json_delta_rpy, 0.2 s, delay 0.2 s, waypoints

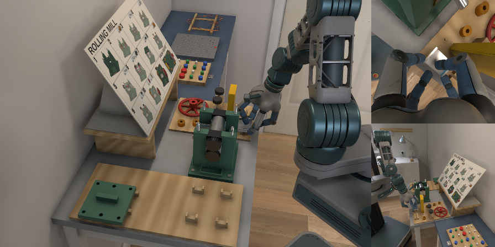R 438 31 33, 22 19 -96, 63 -78 0, 58, tips 0 -36 157, 18 0 151, 0 41 158, -15 0 150. Base. Camera -187 835 849, 60 -49 -63, -63 -77 0

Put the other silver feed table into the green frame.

{"arm": {"position": {"x": 0.1, "y": 0.2, "z": 27.5}, "rotation": {"roll": -0.1, "pitch": -0.5, "yaw": 0.0}, "grip": 0.28, "thumb": {"thumb_x": 0.0, "thumb_y": 17.0, "thumb_z": -6.0}, "index": {"index_x": -2.0, "index_y": 0.0, "index_z": -1.6}, "middle": {"middle_x": 0.0, "middle_y": -28.0, "middle_z": -11.0}, "ring": {"ring_x": 2.0, "ring_y": 0.0, "ring_z": -1.7}}, "base": {"forward": -0.1, "left": 0.0, "turn_left": 0.0}}
